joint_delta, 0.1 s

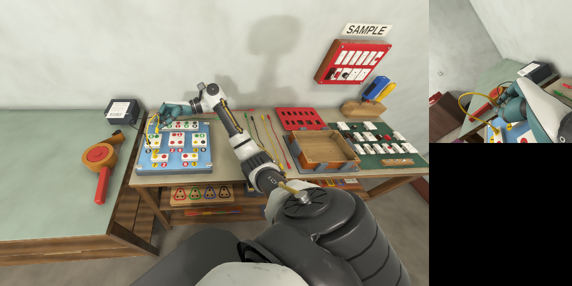R joints 35 29 86 100 -81 13, 548 -176 155, -30 89 -33, 93 35 11, 0, tips 15 39 125, 16 56 126, 6 44 68, -10 41 60, -22 40 54. Torso joints 284. Base. Head -38 46. Camera 96 -54 578, 48 -42 -77, -61 -79 5

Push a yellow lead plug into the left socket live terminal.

R555443478361405461500t501509498i501492497m500500500r500501499l500500500 B500500500
